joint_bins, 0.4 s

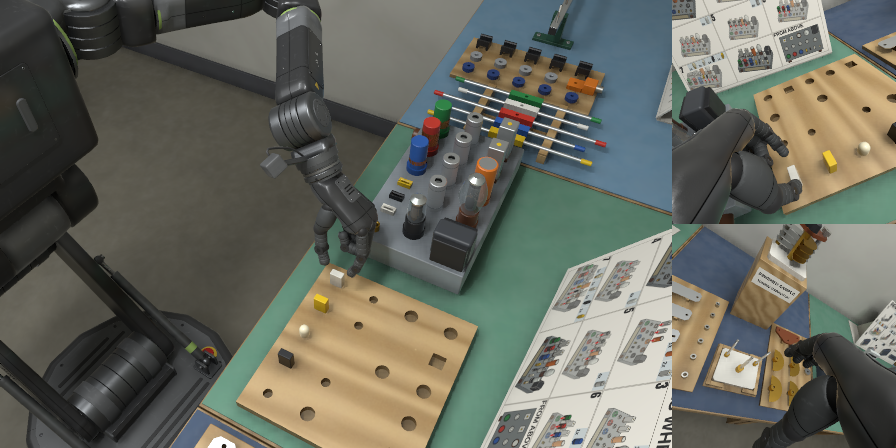R joints 111 75 -87 117 -105 85 -128, 443 -353 248, 0 0 -100, 98 -19 0, 96, tips 15 -12 123, 21 106 124, 4 106 125, -13 107 122, -28 104 102. L joints 81 64 -93 118 49 -49 81, 475 203 53, 3 -35 -93, -100 -9 0, 18, tips 15 -24 124, 15 -70 126, 6 -43 74, -10 -40 66, -22 -39 59. Torso joints 308. Base. Camera 773 -259 807, -35 54 -77, 84 54 -1

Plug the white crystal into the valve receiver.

128 128 128 128 128 128 128 255 128 128 128 128 128 128 128 128 128 128 128 128 128 128 128 117 125 127 124 115 134 134 48 128 128 128 128 128 128 128 128 128 128 128 128 128 128 128 128 128 128 128
